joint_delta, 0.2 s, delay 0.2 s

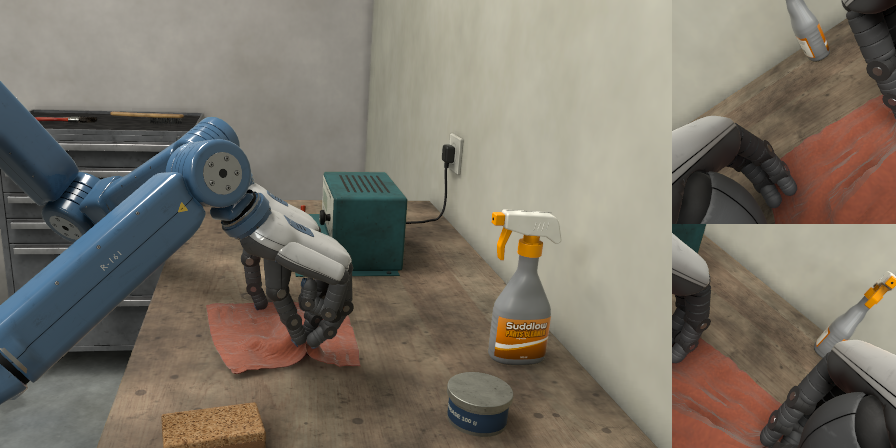R joints 31 12 -33 105 16 -85 25, 755 -19 49, 3 6 -100, 96 26 5, 0, tips 21 55 177, 34 71 179, 9 73 177, -14 61 80, -31 59 72. L joints 25 25 -32 114 12 -90 46, 718 157 21, 2 -6 -100, -99 -13 -1, 59, tips 21 -24 176, 34 -105 178, 9 -104 178, -14 -57 93, -30 -56 84. Torso joints 466. Camera 762 -856 469, 3 95 -30, 100 -2 4

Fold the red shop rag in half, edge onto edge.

R500500500501500500500500t501516494i497491497m499494497r500500500l501500501 L506500503505510488495490t500493500i500505500m500503500r500500501l500500501
